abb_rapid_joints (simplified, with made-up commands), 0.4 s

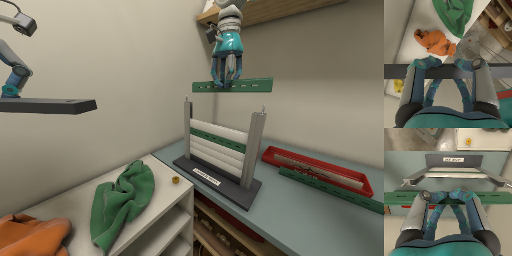R joints 108 44 -101 67 120 -84 47, 553 -202 349, -4 -1 -100, 99 -15 -4, 12, tips 0 -12 122, 12 0 123, 0 12 122, -12 0 122. L joints 86 65 -64 119 -77 94 9, 383 217 337, 0 -1 -100, 44 -90 1, 37, tips 0 25 122, 25 0 122, 0 -25 122, -24 0 122. Torso joints 511. Base. Head -12 21. Camera 168 -18 364, 91 -19 -36, -20 -98 0
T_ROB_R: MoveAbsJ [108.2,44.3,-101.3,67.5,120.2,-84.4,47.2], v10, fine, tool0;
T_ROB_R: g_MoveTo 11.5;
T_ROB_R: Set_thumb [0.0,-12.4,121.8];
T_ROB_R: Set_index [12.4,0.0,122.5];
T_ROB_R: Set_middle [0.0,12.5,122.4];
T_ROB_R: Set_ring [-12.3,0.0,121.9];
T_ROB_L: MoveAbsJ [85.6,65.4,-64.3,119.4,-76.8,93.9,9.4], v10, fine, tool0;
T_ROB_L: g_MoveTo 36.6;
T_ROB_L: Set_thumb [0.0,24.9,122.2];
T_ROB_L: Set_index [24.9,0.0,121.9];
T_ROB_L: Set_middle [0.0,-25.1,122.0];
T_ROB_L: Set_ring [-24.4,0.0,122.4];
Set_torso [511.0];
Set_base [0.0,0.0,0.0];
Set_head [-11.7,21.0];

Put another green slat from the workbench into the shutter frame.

T_ROB_R: MoveAbsJ [105.1,40.8,-101.2,64.7,118.6,-81.8,47.3], v100, fine, tool0;
T_ROB_R: g_MoveTo 0.0;
T_ROB_R: Set_thumb [0.0,4.9,111.1];
T_ROB_R: Set_index [-14.6,0.0,102.6];
T_ROB_R: Set_middle [2.0,-13.5,104.4];
T_ROB_R: Set_ring [11.9,0.0,105.4];
T_ROB_L: MoveAbsJ [85.7,65.4,-64.2,119.3,-76.6,94.0,9.4], v10, fine, tool0;
T_ROB_L: g_MoveTo 21.7;
T_ROB_L: Set_thumb [-1.0,4.9,112.2];
T_ROB_L: Set_index [1.9,7.0,109.9];
T_ROB_L: Set_middle [-9.0,-3.1,112.0];
T_ROB_L: Set_ring [5.7,7.0,105.4];
